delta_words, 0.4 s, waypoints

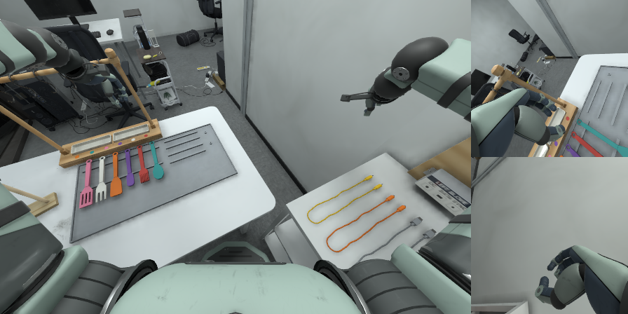R 447 346 435, 32 95 2, 46 -17 87, 7, tips 15 25 90, 15 53 92, 6 36 62, -8 34 56. L -383 324 452, 7 99 -11, 11 -12 -99, 26, tips 13 -20 104, 20 -59 105, 5 -59 105, -8 -34 56. Base. Head 0 55. Camera 618, 0 82 57, 100 0 0

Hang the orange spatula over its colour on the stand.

R right 0 tipaway 0 open 1t500500500i500501500m500501499r500500500 L left 35 down 51 near 20 tipnear 5 ccw 26 tipright 3 close 1t500500500i500500500m500500500r501500500 B500500500
